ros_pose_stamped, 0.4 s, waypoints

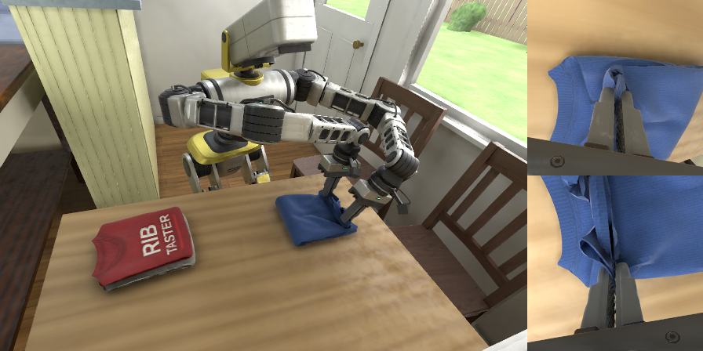R 364 119 829, -1 -16 -99, -25 -96 16, 4. L 472 91 827, -15 -44 -88, -20 -86 46, 4. Base. Camera 749 -436 1395, -61 47 -64, 55 83 9
right_pose: {position: {x: 0.3636, y: 0.1191, z: 0.8286}, orientation: {x: 0.989, y: -0.125, z: 0.007, w: 0.080}}
right_gripper: {position: 0.0037}
left_pose: {position: {x: 0.4723, y: 0.0914, z: 0.8266}, orientation: {x: 0.964, y: -0.115, z: -0.048, w: 0.235}}
left_gripper: {position: 0.0044}
base: {forward: 0.0000, left: 0.0000, turn_left: 0.000}

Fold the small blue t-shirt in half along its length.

right_pose: {position: {x: 0.3636, y: 0.1188, z: 0.8199}, orientation: {x: 0.990, y: -0.126, z: 0.012, w: 0.056}}
right_gripper: {position: 0.0187}
left_pose: {position: {x: 0.4731, y: 0.0935, z: 0.8185}, orientation: {x: 0.971, y: -0.116, z: -0.043, w: 0.203}}
left_gripper: {position: 0.0194}
